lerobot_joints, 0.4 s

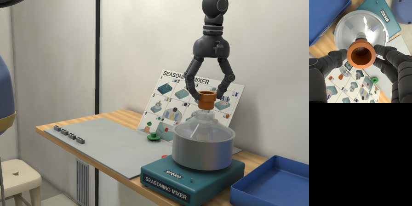R joints 120 59 -123 113 -78 10 19, 678 -429 297, 1 0 -100, -53 85 0, 51, tips 0 -37 176, 15 36 178, -15 37 178. Torso joints 846. Base. Camera -327 -744 523, 87 43 -25, 45 -89 5
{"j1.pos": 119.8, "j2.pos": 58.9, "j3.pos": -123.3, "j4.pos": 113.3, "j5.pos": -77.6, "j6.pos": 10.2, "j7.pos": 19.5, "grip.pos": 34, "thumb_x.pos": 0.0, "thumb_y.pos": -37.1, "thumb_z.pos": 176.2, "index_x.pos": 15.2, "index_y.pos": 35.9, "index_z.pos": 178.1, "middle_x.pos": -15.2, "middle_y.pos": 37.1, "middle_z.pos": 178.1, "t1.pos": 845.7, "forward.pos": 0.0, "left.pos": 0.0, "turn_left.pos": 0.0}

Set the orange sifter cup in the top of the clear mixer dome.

{"j1.pos": 119.7, "j2.pos": 58.9, "j3.pos": -123.3, "j4.pos": 113.4, "j5.pos": -77.5, "j6.pos": 9.9, "j7.pos": 19.6, "grip.pos": 24, "thumb_x.pos": 0.0, "thumb_y.pos": -25.3, "thumb_z.pos": 173.6, "index_x.pos": 15.2, "index_y.pos": 27.1, "index_z.pos": 176.7, "middle_x.pos": -15.2, "middle_y.pos": 27.3, "middle_z.pos": 176.5, "t1.pos": 845.8, "forward.pos": 0.0, "left.pos": 0.0, "turn_left.pos": 0.0}
